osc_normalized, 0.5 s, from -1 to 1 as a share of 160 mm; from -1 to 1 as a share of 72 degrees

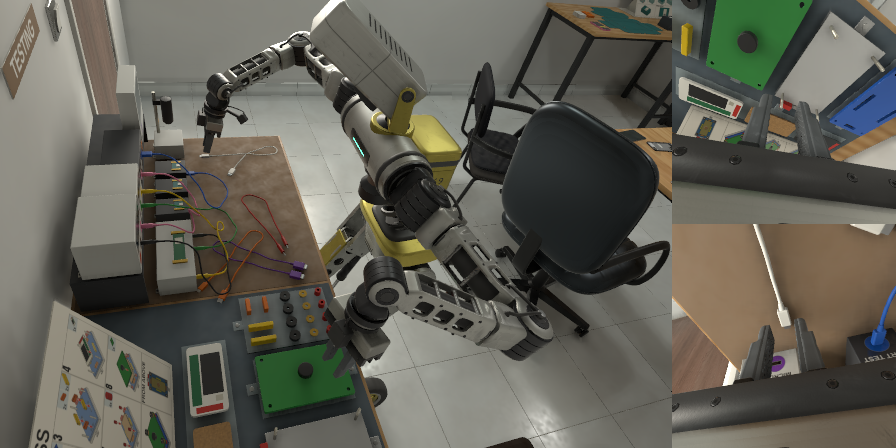R 423 -424 43, 22 -2 -98, 6 100 0, 24. L 294 448 182, 25 7 -97, -26 97 0, 26. Base. Camera 523 797 902, -32 -65 -69, -94 30 15

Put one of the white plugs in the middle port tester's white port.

[0.018, 0.002, -0.151, 0.000, 0.000, 0.000, 0.56, 0.000, 0.000, 0.000, 0.000, 0.000, 0.000, 0.52, 0.000, 0.000, 0.000]
